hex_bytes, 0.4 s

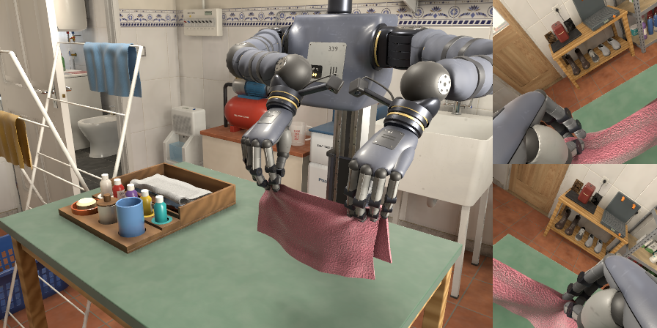R 51 276 724, 8 99 -12, -65 -4 -76, 0, tips 16 43 123, 23 55 126, 4 55 126, -13 47 122, -28 49 109. L 176 276 606, -13 99 6, 65 4 76, 0, tips 14 -43 123, 21 -55 126, 2 -56 126, -13 -48 122, -27 -49 109. Base. Camera 507, 0 32 95, 100 1 0

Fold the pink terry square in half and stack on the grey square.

8068037C6800800800FFF80080080080080080080080080080080080080080080080C8027BE800800800FFF800800800800800800800800800800800800800800800800800800
